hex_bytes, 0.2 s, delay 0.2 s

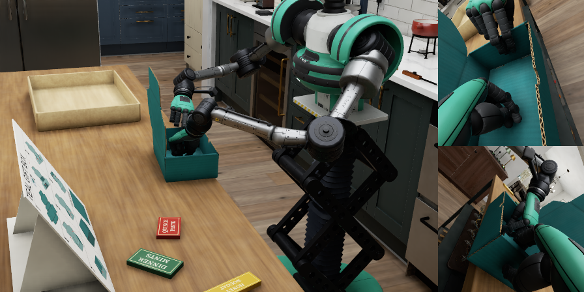R -99 658 1644, -15 90 -40, 19 -37 -91, 4, tips 16 39 122, 24 57 124, 8 60 124, -10 43 56, -22 42 51. L -73 690 1505, 3 100 -1, 61 -3 -79, 0, tips 15 -64 117, 23 -43 119, 5 -44 119, -10 -44 54, -22 -43 49. Base. Camera 1552, 1 39 92, 100 -2 0

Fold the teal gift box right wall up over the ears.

80380A80C9247FD7B5FFE7F47DB80E80580E8067FE80C806800800800800800800800800800800800800FFF82073E7957E784F7E18008597D2800800800800800800800800800
